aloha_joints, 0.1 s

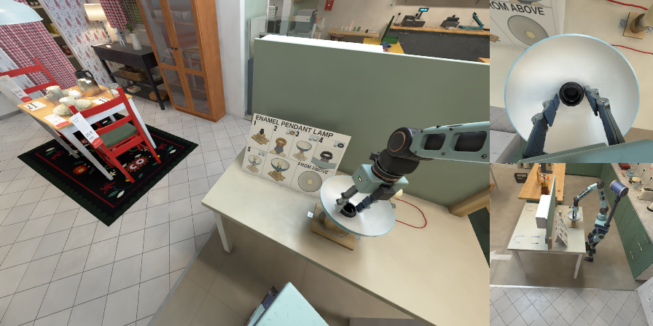R joints 12 21 39 114 -15 50 -10, 424 154 158, 0 1 -100, 70 -71 -1, 61. Torso joints 393. Base. Head 48 47. Camera -26 194 669, 46 51 -73, 74 -67 0
[0.207, 0.358, 0.672, 1.995, -0.269, 0.878, -0.168, 0.44, 0.393, 0.000, 0.000, 0.000, 0.837, 0.821]

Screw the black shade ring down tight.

[0.280, 0.382, 0.765, 1.993, -0.322, 0.890, -0.585, 0.44, 0.393, 0.000, 0.000, 0.000, 0.835, 0.821]
